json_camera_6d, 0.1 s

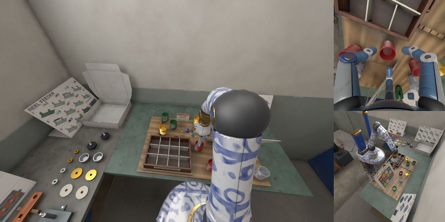R 191 170 719, 0 73 68, 27 -66 70, 65, tips 0 -41 147, 35 20 147, -35 20 147. Base. Camera 1567, 0 -73 -68
{"arm": {"position": [0.191, 0.170, 0.719], "rotation": [-0.963, -0.183, 0.197, 0.269, -0.658, 0.703], "gripper": 0.065, "thumb": [0.000, -0.041, 0.147], "index": [0.035, 0.020, 0.147], "middle": [-0.035, 0.020, 0.147]}, "base": [0.000, 0.000, 0.000]}

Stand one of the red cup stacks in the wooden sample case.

{"arm": {"position": [0.203, 0.171, 0.718], "rotation": [-0.974, -0.153, 0.168, 0.227, -0.660, 0.716], "gripper": 0.065, "thumb": [0.000, -0.040, 0.147], "index": [0.035, 0.020, 0.147], "middle": [-0.035, 0.020, 0.147]}, "base": [0.000, 0.000, 0.000]}
